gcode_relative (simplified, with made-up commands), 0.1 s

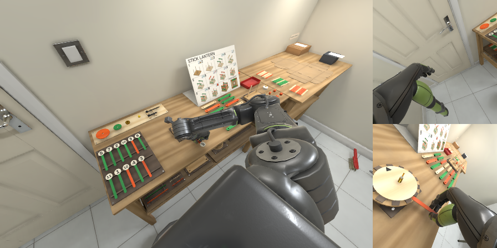R 349 -364 30, -7 -7 -100, 14 -99 6, 5, tips 15 36 124, 24 55 125, 6 55 125, -10 43 56, -22 42 51. L 324 493 344, 0 0 -100, -100 0 0, 96, tips 15 12 123, 21 -106 124, 4 -106 125, -13 -107 122, -28 -104 102. Base. Head -41 48. Camera 80 -51 606, 50 -44 -74, -66 -75 0

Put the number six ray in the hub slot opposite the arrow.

T1 G91 G1 X2.2 Y0.0 Z-0.5 A0.0 B0.0 C0.0 S0.0
T1 M100 (thumb) 0.0 -1.0 0.0
T1 M100 (index) 0.0 0.9 -0.1
